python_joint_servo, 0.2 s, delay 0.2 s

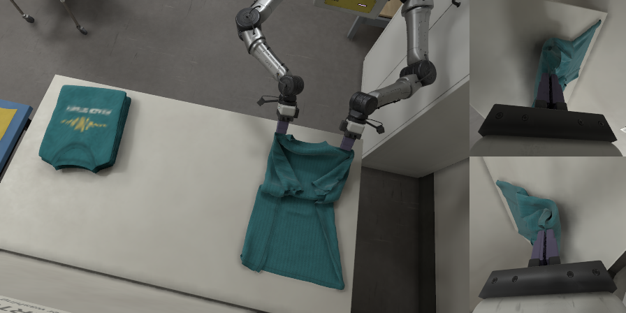R joints 80 30 -80 78 45 -59 -43, 748 -169 100, 74 6 -67, -66 -12 -74, 2. L joints 73 17 -66 73 -148 70 137, 751 88 97, 74 -1 -67, 67 -8 74, 2. Torso joints 175. Base. Camera 1271 -264 1138, -33 -5 -94, -24 97 3
right.servo_j([1.399, 0.527, -1.388, 1.365, 0.785, -1.037, -0.746])
right.gripper.move(0.002)
left.servo_j([1.268, 0.298, -1.149, 1.271, -2.585, 1.229, 2.394])
left.gripper.move(0.002)
torso.move(0.175)
base.move(0.000, 0.000, 0.000)

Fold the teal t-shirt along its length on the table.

right.servo_j([1.391, 0.539, -1.390, 1.397, 0.776, -1.048, -0.727])
right.gripper.move(0.000)
left.servo_j([1.257, 0.312, -1.152, 1.305, -2.589, 1.245, 2.407])
left.gripper.move(0.000)
base.move(-0.019, -0.001, 0.000)
